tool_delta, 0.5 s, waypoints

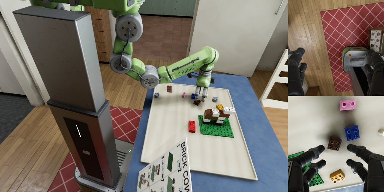R 335 652 770, 7 100 -3, 42 0 91, 46, tips 18 -31 146, 18 31 147, -18 31 147, -18 -31 147. L -459 583 1316, 0 100 0, 95 0 -32, 126, tips 18 74 147, 18 -74 147, -18 -74 147, -18 74 147. Base. Camera 1580, 1 65 76, 100 -1 0

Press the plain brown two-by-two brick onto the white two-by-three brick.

R495491518502509534501t500501500i500500500m500501500r500500500 B500500500
